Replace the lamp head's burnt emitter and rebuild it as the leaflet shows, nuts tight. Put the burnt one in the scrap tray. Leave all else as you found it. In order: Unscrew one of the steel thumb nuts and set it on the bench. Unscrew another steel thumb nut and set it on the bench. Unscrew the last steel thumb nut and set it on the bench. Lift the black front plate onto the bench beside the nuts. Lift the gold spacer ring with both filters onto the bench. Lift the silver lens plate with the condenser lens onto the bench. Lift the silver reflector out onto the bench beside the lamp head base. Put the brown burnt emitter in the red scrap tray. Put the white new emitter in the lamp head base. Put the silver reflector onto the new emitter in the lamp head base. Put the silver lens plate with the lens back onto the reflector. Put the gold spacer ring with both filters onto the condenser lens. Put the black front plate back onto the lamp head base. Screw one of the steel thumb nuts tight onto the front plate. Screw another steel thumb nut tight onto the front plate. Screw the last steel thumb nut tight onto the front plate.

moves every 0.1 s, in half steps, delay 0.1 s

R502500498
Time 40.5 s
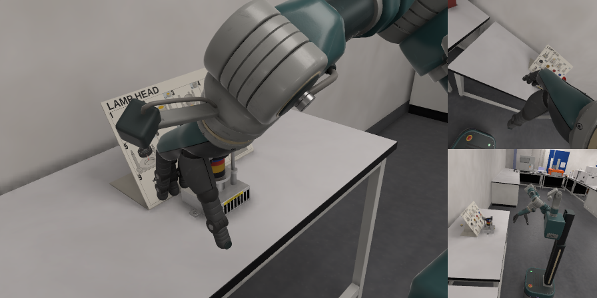C529 R492571345501600500439500579096t515488623i521606624m504606625r487607622l472604602e562520388

hold
Ri501500500r500489501l500498501
Ri502500500m501500500r500458494l502476507
Rm502500500r502437467l506446496
Rm502500500r503452448l507440467
Ri501500500l505464455
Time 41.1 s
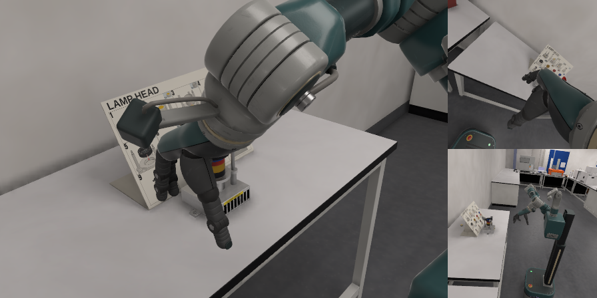C529 R492571345501600500439500579096t515488623i523606624m506606625r489542589l477547595e562520388

Rl501491467
Rl500501486
Rr500500498l500501496
Rr500500496l500501497 B502498501
B507492502
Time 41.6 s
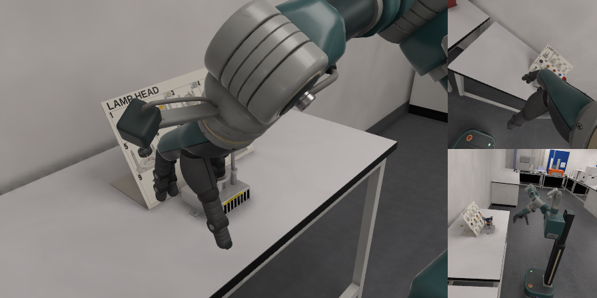C529 R492571345501600500439500579096t515488623i524605624m506606625r490540569l479539561e562520389

R500500498 B514484505
B522475508
B530468510
B536461512
B540456514
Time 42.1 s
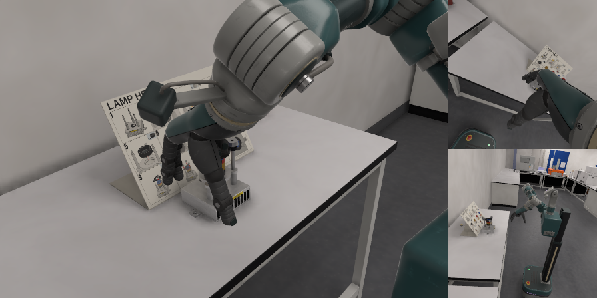C529 R494571360501600501437500578096t515488623i524605624m506606625r490540567l478539560e562520405

B544452516
B547449516
B549447517
B549446517
B549447517
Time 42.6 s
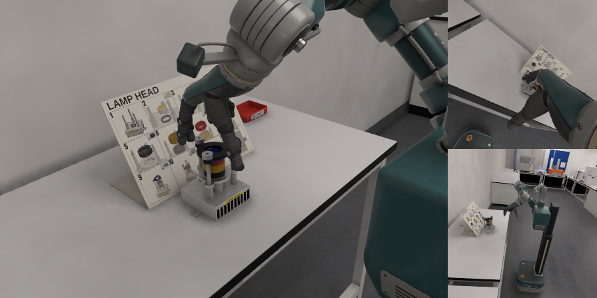C529 R496571390501600500433500574096t515488623i524605624m506606625r490540567l478539560e562520438

B546449516
B543453515
B538458514
B533464512
B527470510
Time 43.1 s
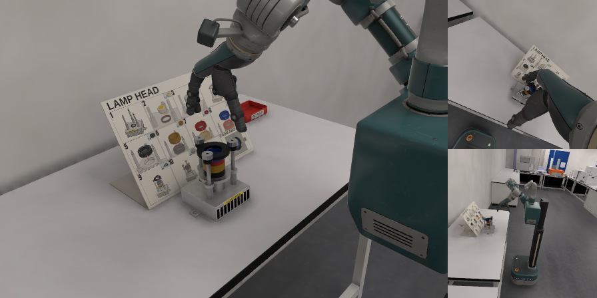C529 R497571416501600500429500570096t515488623i524605624m506606625r490540567l478539560e560520468

B521478507
B513486504
hold
hold
hold
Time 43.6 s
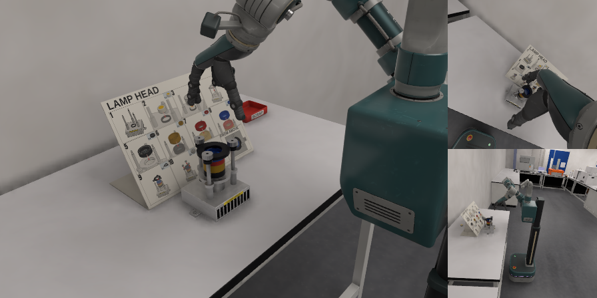C529 R497571423501600500428500569096t515488623i524605624m506606625r490540567l478539560e560519476

hold
hold
hold
hold
hold
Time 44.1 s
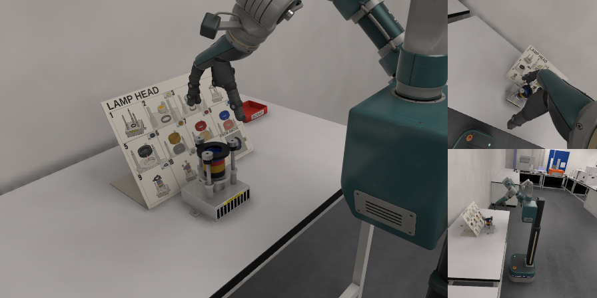C529 R497571423501600500428500569096t515488623i524605624m506606625r490540567l478539560e560520476

hold
R502502496498500500500
R501504492494500501500
R500508486490502499500e500502504
R501512478484504500500e500502504
R502516470476504499500e501502506
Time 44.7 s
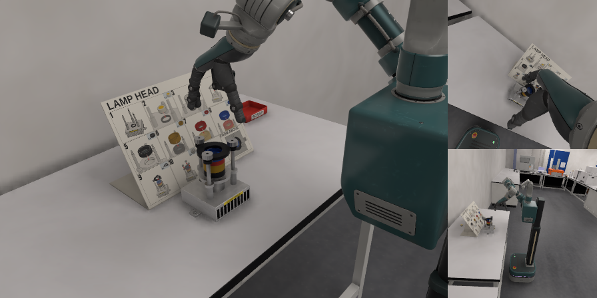C529 R497573421501600494429505570096t515488623i524605624m506606625r490540567l478539560e560520477

R503518461468506500500e501506510
R505518455462510499500e501506512
R508518447457512497500e501508512
R509516441451514494500e502508514
R510512434443518493500e504510518
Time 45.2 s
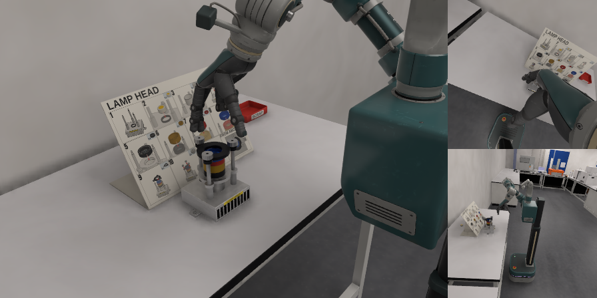C529 R498577408501592460435531570096t515488623i524605624m506606625r490540567l478539560e560521479

R512506430436524489500e504512520
R514498428432530486500e502514520
R511488426427534480500e503514522
R508476429422538475500e503514522
R504466433420542471500e503516522
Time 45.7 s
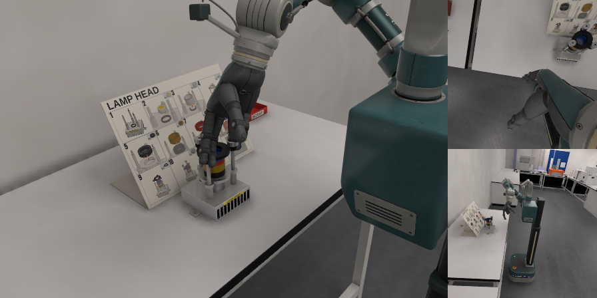C529 R501575388493554416461576552096t515488623i524605624m506606625r490540567l478539560e561524484

R499454440417546466500e503518524
R492444451413550460500e505520526
R482438464410552452500e505520526
R472436481409556448500
R467436496409556444500
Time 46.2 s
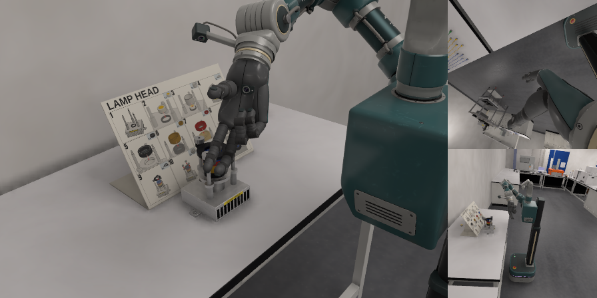C529 R496559377458493409505599490096t515488623i524605624m506606625r490540567l478539560e562527489

R469442508410554440500
R457442525406556437500
R439446546399560431500
R427458565395562428500
R423476582394564426500
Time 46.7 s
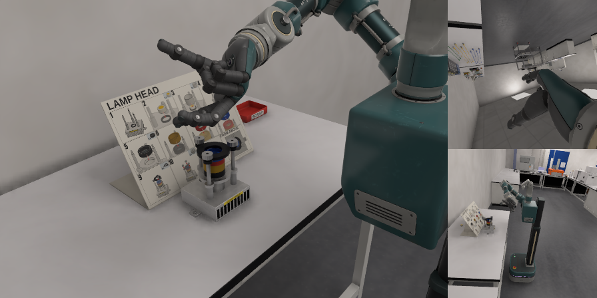C529 R481544388410475464523544413096t515488623i524605624m506606625r490540567l478539560e564531493

R427496597395564430500
R438516606397566434500e498522516
R449536613400566437500e500518514
R463552615405568443500e501514512
R479566613409570448500e499516512
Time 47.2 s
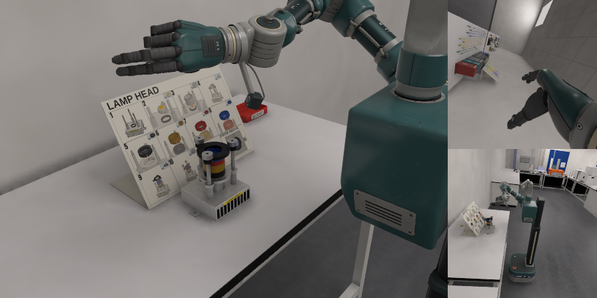C529 R465551418406528522468460414096t515488623i524605624m506606625r490540567l478539560e563536497

R495576609416572452500e499516510
R510582604424572457500e499514508
R522586596429574460500e497516508
R525584588429576464500e491522507
R523580578429578466500e485528506
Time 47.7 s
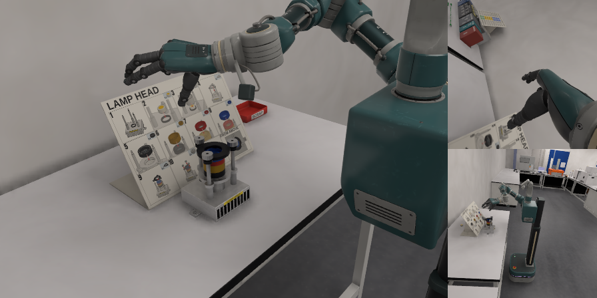C529 R469574445446578533416446490096t515488623i524605624m506606625r490540567l478539560e563541500

R526574567434578470500e480532504
R533570555444576472500e482530504
R539562542453570475500e484526502
R540554533463562478500e486526502
R540544528469556479500
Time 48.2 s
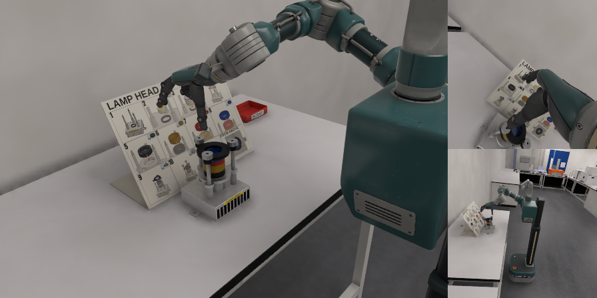C529 R480591458482597513426478563096t515488623i524605624m506606625r490540567l478539560e560548502

R539538520478550481500
R534530514482542484500
R529524509488534485500
R523516507491526489500
R517510504495518491500
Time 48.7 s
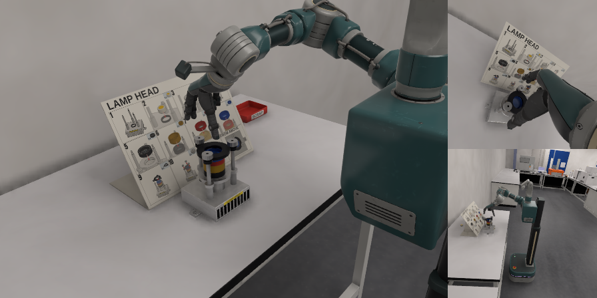C529 R489599462498600501451498587096t515488623i524605624m506606625r490540567l478539560e558552502

R510506501497510494500
hold
R500500496500502500500
hold
hold
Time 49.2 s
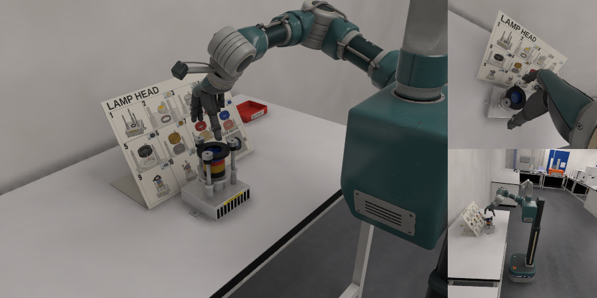C529 R490600463500600500455500589096t515488623i524605624m506606625r490540567l478539560e557553502

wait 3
R501500494
hold
hold
R500498496
hold
hold
R502496498t500505501i500492501m500495500
R502494498t500510501i500486501m500489500e506482497
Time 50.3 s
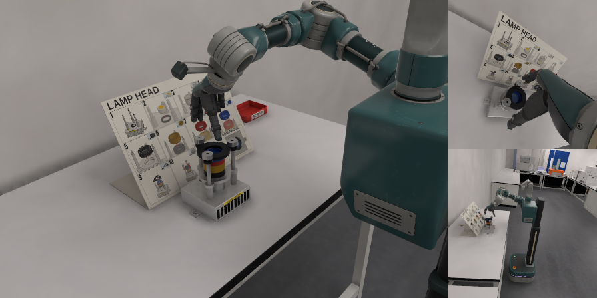C529 R490600462500600500455500589096t515489623i524603625m506605625r490540567l478539560e557553502

R500492496t500511501i500487500m500488500e508476497
R500492496t500513500i500489500m500488500e505476493
R500496496t500512500i500488500m500488500e505482495
R500496496t500512500i500487500m500488500e505480493
R499500494t500513500i500488500m500488500e503482494
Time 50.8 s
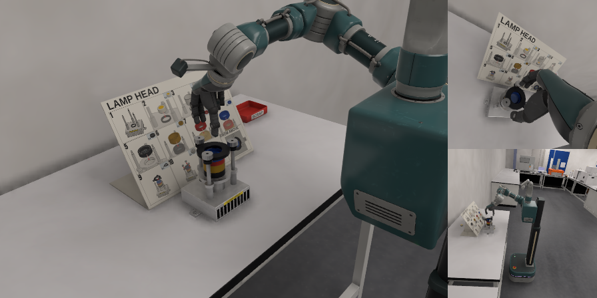C529 R490598462500600500455500589059t515509624i524580625m506584625r490540567l478539560e559547500

Rt500511500i500495500m500488500e503484494
R499504494t500510500i500495500m500493500
R500504496t500502500i500496500m500495500
R500506496t500503500m500497500
R500508496t500503499
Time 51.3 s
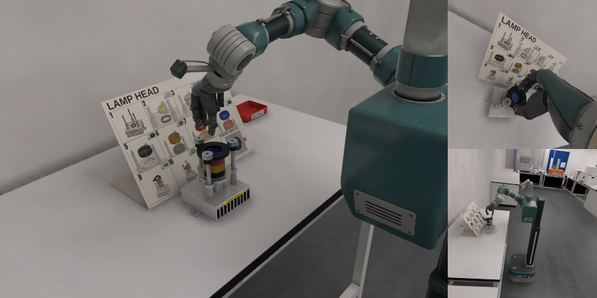C529 R490599462500600500455500590036t515520624i524571625m506572625r490540567l478539560e559545499

R500510496t501512498i499494499m500494498r500500498l501500498
R500512496t500501500i500499500m500499500r500500499l501500500
R499514494i500502500
R499516494l500500501
R499516494m500501500
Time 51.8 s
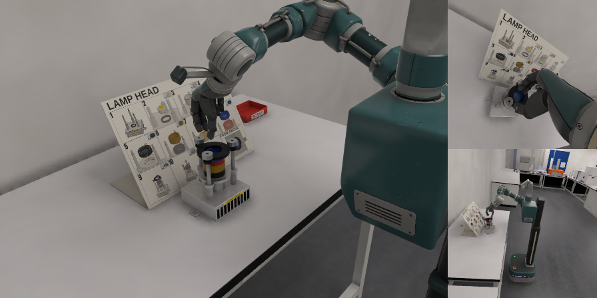C529 R490602461500600500455500589032t515524624i523571625m506570625r490540566l479539559e558547499

R500518496
R500520496
R500522496
R499520494
R500518496
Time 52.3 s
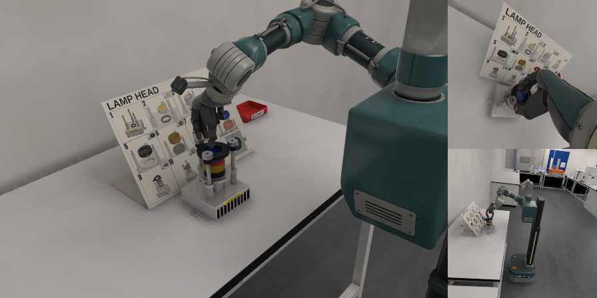C529 R489608461500600500455500589033t515523624i523571625m506571625r490540566l479539560e556549500

R500520496
R500524496e496508500
R500534496e494512501
R500538498e494516503
R500528498
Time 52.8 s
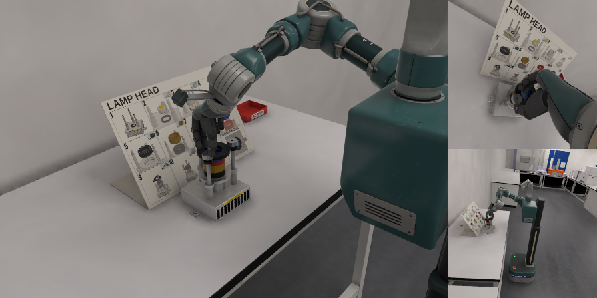C529 R489615461500600500455500589033t515523624i523571625m506571625r490540566l479539560e555552500

hold
hold
R502498496
hold
R512498499
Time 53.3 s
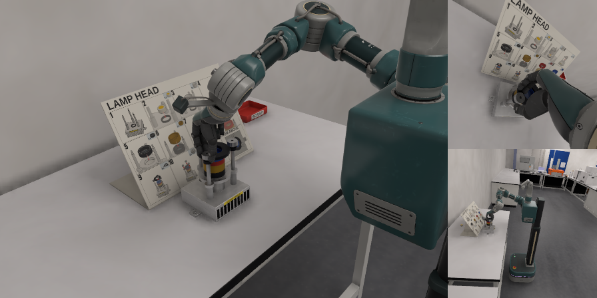C529 R489616461500600500455500589033t515523624i523571625m506571625r490540566l479539560e555553500

R533498504
R546496501
R543498493
R516498478
R478500464
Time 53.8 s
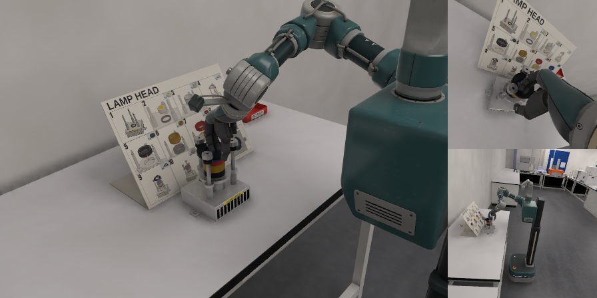C529 R497616460499600500455500589033t515523624i523571625m506571625r490540566l479539560e558552502

R445500458
R424500457i501497500
R428500484i502489499e468504472
R445500533i501493499e505504507
R495498573i500499500m501495499e541502541
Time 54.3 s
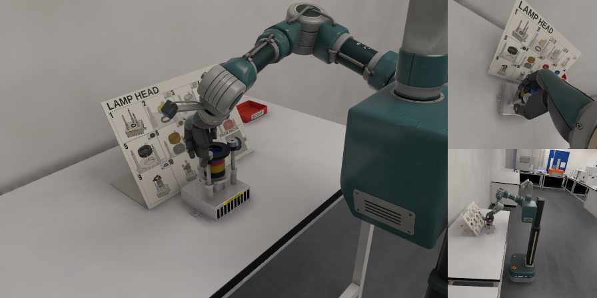C529 R482616457501600500455500589033t515523624i524569625m506571625r490540566l479539560e549553495

R554500578m500499500e570500562
R584500532e562494549
R588502475t491502500i500501500e528492519
R556500447502498498500t479507500
R495498440t493504499
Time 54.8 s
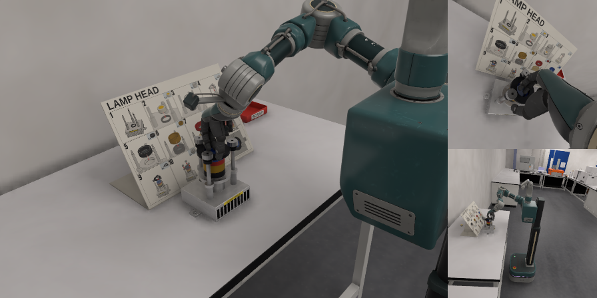C529 R497616461499600500455500589034t516522625i523571625m506570625r490540566l479539560e559552503

R445500448t499501500
R422502457
R425502483i501491499
R447500530i501494499e502504504
R496498571i501499500
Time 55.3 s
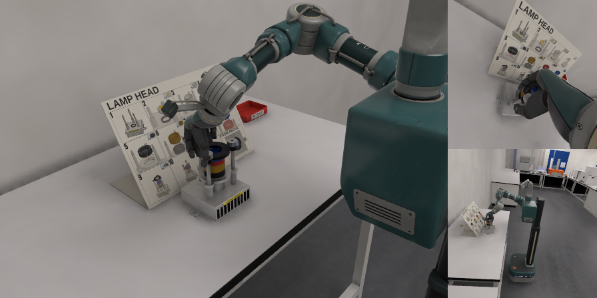C529 R482616457501600500455500589033t515523625i523570625m506571625r490540566l479539560e550553496

R554498578
R584498532
R586500476
R552500445t486507499e488488485
R492500436t496503499
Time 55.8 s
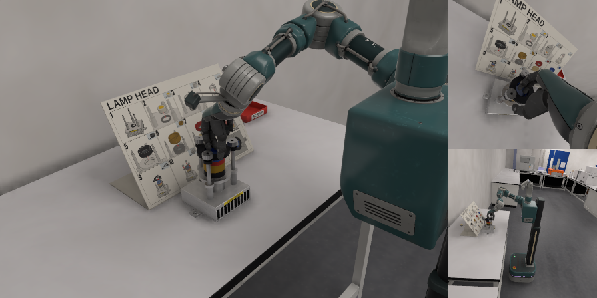C529 R497615461499600500455500589034t516522625i524571625m506571625r490540566l479539560e559552503

R445500448t499501500
R424500457
R428500484i501490499
R447502530i500495499
R494500571i500499500m501496499e539506540
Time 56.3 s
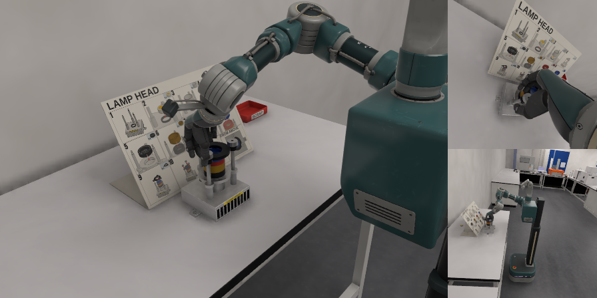C529 R482616457501600500455500589033t515523625i524570625m506571625r490540566l479539560e550553496

R553498576e569494558
R584498530i500501500
R588500475t491502499
R556498447t485505500
R495498440t493503499m500501500
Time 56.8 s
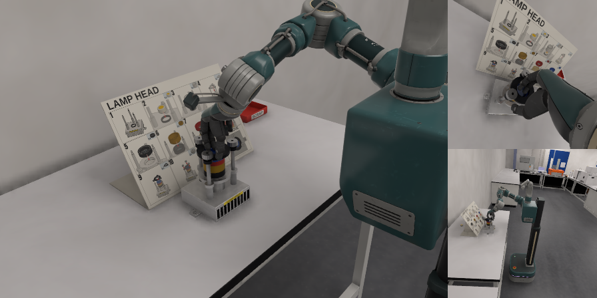C529 R497615461499600500455500589034t517522624i524571625m507570625r490540566l479539560e559552503

R445500448t497501500
R424500457e446502452
R427502482t501500500i501491499
R447500530i500495500m501492499
R494498571i500499500
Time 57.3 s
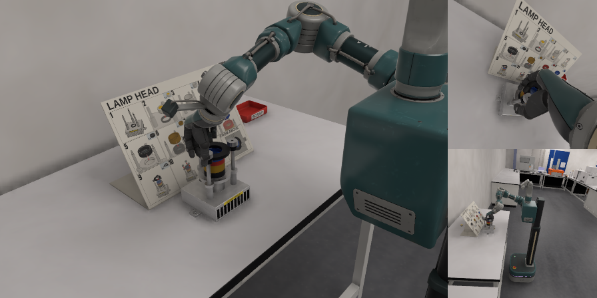C529 R482616457501600500455500589033t515523624i524570625m507572625r490540566l479539560e550553496

R553498576m500499500e567500558
R584500532e562492547
R588500475e528488517
R556500445t485505501e488492487
R495498438t492504499e458496465
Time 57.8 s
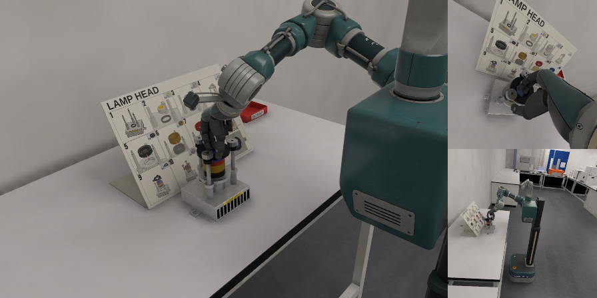C529 R497615461499600500455500589034t517522625i524570625m507570625r490540566l479539560e559551503

R445500448t497501500
R422500457t498500500
R427502482i501491499
R447500530i500495500
R494498571i500499500m500496499
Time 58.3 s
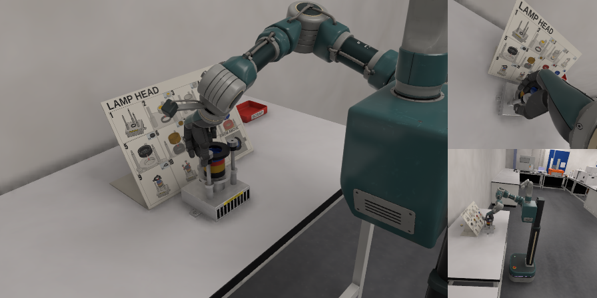C529 R482615457501600500455500589033t514523625i523570625m507571625r490540566l479539560e550553496

R553498576m500499500e569496558
R566498532i500501500
R536500478
R505500457t485508499
R490500467t491508498
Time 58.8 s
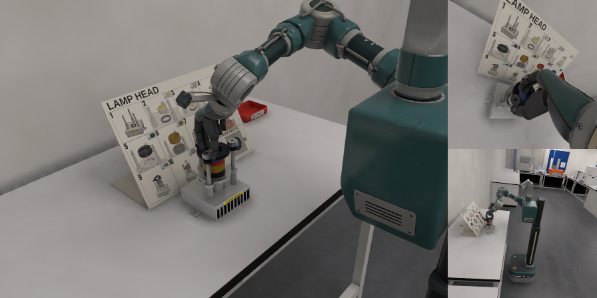C529 R490615462500600500455500589034t516521625i524571625m507570625r490540566l479539560e556552501

R494500487t498502499
Rt501500500
hold
R506498497
R522500501
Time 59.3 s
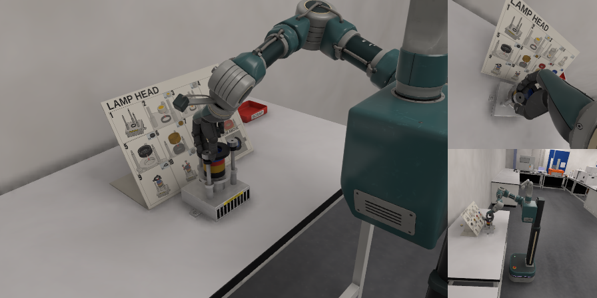C529 R490615461500600500455500589032t515523624i524571625m507570625r490540566l479539560e555552500

R541500503t500499500
R546500499
R533498486
R496500470e480494480
R459500459
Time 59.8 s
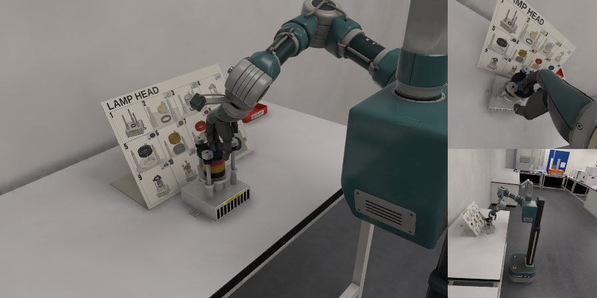C529 R497615459500600500455500589033t515523624i523571625m507570625r490540566l479539560e558551502

R433500458
R421500465i502493499
R434502506i501489499
R466500556i500497500m500492498
R526500580i500501500m500498499e559500553
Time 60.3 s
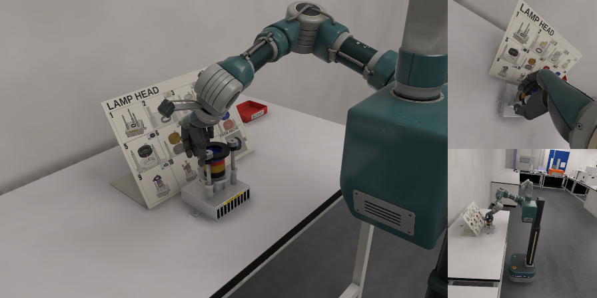C529 R482615459501600500455500589033t515522624i524569625m506571625r490540566l479539560e551553497

R574500562e571492556
R587498504t498501500i500501500m500501500
R573500457
R518500435t494505499
R467500440t498502500
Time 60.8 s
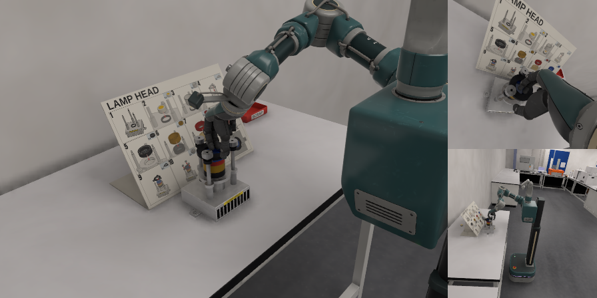C529 R497615460499600500455500589034t515522624i523571625m506571625r490540566l479539560e558551502

R432502456t500501500
R425502463i501493499e453504457
R448502486t501500500i501490499
R484498518t500502500i501497500m501498499
R519498538t500504500i501496500m500503500
